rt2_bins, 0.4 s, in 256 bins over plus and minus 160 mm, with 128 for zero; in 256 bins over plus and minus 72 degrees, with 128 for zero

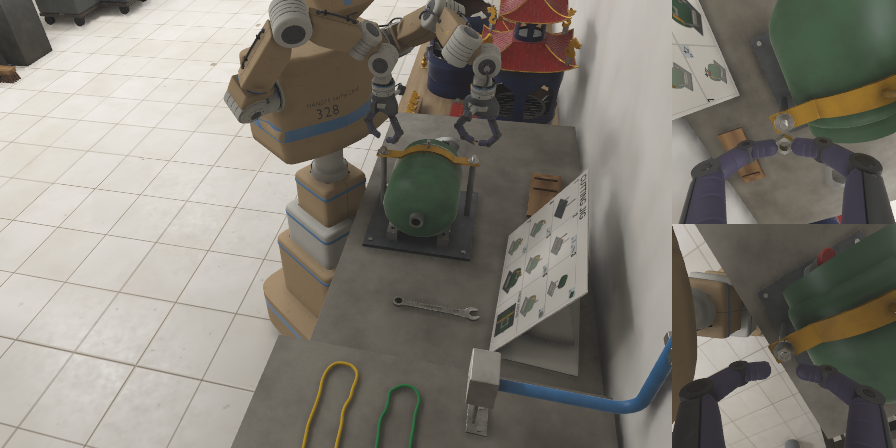R 281 -8 242, 0 0 -100, 100 9 0, 24, tips 0 -21 130, 0 20 130. L 483 141 255, 0 1 -100, -96 -27 0, 12, tips 0 15 129, 0 -14 130. Base. Camera 1236 -892 1066, -61 45 -65, 63 78 -6

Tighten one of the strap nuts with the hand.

0 128 128 128 128 128 128 206 128 128 128 128 128 128 128 128 104 128 128 128 255 128 128 128 128 128 128 128 128 128
